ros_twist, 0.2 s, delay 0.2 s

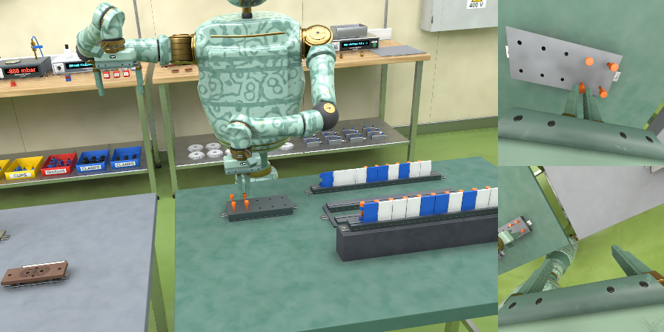R 383 -370 1240, 0 0 -100, 0 -100 0, 110. L 426 -14 910, 1 0 -100, 19 -98 0, 10. Camera 1748 113 1590, -91 -7 -41, -6 100 -6

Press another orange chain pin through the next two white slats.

right_twist: {linear: {x: 0.000, y: 0.000, z: 0.000}, angular: {x: 0.00, y: 0.00, z: 0.00}}
right_gripper: {position: 0.110}
left_twist: {linear: {x: 0.003, y: -0.001, z: 0.093}, angular: {x: 0.00, y: 0.00, z: 0.00}}
left_gripper: {position: 0.000}
